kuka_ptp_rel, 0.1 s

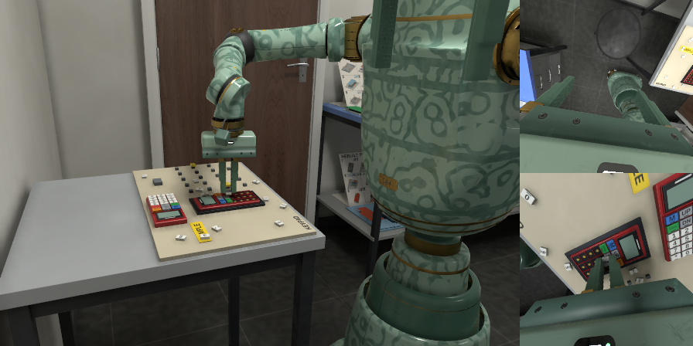R joints 95 37 -103 107 -126 91 -32, 462 -150 48, 0 -1 -100, 98 -22 1, 11. L joints -4 136 22 104 164 -99 56, 431 345 350, 0 0 -100, 0 -100 0, 110. Torso joints 281. Base. Camera 720 652 372, -36 -87 -33, -93 38 2

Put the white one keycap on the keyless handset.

R: PTP_REL {A1 0.11, A2 -0.82, A3 -0.53, A4 0.39, A5 -0.32, A6 -0.47, A7 -2.05}
R: GRIP(8.5)
